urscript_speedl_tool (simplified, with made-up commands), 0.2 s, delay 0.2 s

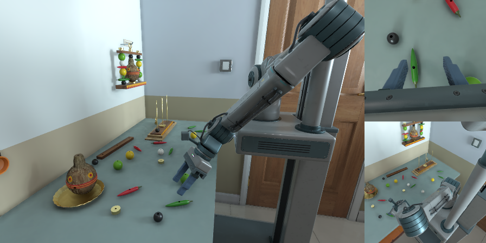R -8 374 542, -59 79 -13, -22 -1 97, 62. Base. Camera 434, 0 28 96, 100 -1 0

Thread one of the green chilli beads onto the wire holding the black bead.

speedl(in_tool([-0.002, -0.010, 0.001, 0.00, 0.04, -0.01]), a=5)
rq_move(112)
set_base([0.000, 0.000, 0.00])
